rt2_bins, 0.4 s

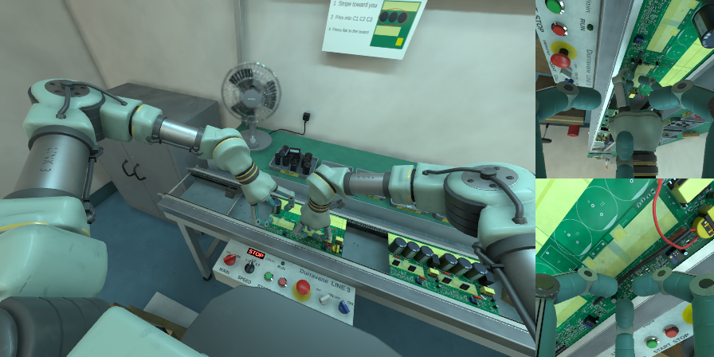R 501 70 94, 0 -1 -100, -96 -27 0, 17, tips 0 -16 132, 14 8 133, -14 8 132. L 454 174 216, 13 -50 -86, 73 63 -26, 49, tips 0 33 134, 28 -16 134, -28 -16 134. Base. Head 22 42. Camera 104 77 684, 68 26 -68, 38 -93 3

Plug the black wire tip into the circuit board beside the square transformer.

0 128 128 114 128 128 128 224 128 128 128 128 128 128 128 128 128 128 128 128 128 128 128 166 128 128 128 128 128 128 128 128 128 128 128 128 128 128
